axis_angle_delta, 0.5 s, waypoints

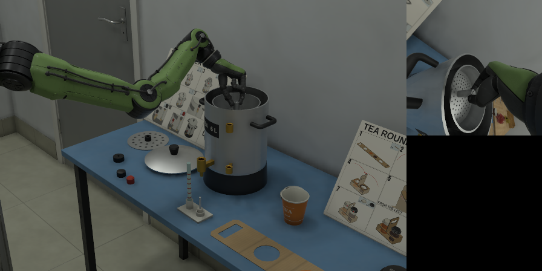R 437 -691 276, -43 -23 -88, 46 -89 1, 5, tips 15 32 124, 16 59 125, 6 45 63, -10 43 56. Base. Camera -1312 -847 1026, 89 13 -44, 14 -99 -1

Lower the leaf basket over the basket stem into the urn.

position: 0.0 -0.1 -2.6; rotation: -0.16 -0.51 -0.84 0.3; gripper: 0.0; thumb: 0.1 1.3 -0.4; index: 0.2 -1.2 -0.4; middle: 0.0 0.0 0.0; ring: 0.0 0.0 0.0
base: 0.0 0.0 0.1
